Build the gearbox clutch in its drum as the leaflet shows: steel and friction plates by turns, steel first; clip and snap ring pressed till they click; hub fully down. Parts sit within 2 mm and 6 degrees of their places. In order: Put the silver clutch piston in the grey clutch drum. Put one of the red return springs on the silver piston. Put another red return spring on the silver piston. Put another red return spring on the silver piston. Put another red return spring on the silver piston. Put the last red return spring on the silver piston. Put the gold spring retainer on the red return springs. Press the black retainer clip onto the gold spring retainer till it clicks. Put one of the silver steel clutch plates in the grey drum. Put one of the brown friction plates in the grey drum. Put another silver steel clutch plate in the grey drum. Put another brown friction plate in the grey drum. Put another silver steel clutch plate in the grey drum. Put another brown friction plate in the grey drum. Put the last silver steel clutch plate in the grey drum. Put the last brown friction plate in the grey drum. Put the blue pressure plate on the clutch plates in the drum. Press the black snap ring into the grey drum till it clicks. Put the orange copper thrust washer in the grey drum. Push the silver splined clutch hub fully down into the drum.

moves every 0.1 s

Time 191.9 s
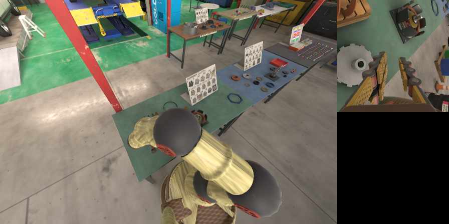C554 R493689339566561543568427499023e502559281

R442500509499493482500
R444500513499494482500
R445500516499495483500
R446500517499496483500
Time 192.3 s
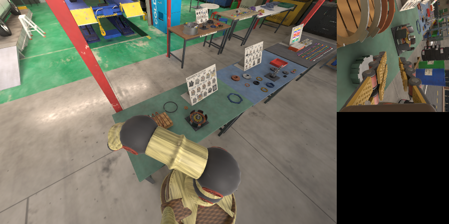C554 R468689345576543549547412505023e478574286

R446501518499496484500
R446501518499496484500
R447500520499497485500
R451501523499498487500
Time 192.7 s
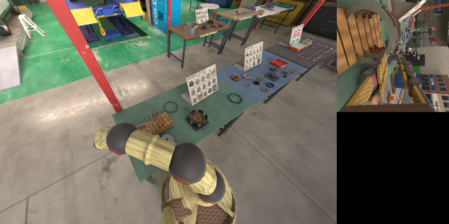C554 R445689353582526551526404508023e459593291

R464501525499498489500
R488500523499498492500
R506499518499498495500
R510499509
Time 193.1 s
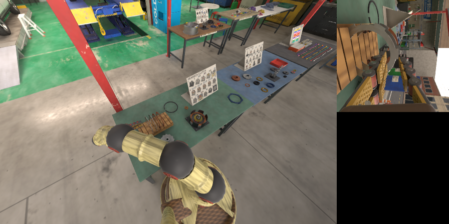C554 R441689362583518553515402509023e453603295

R505499502500500499500
hold
hold
Re501508499
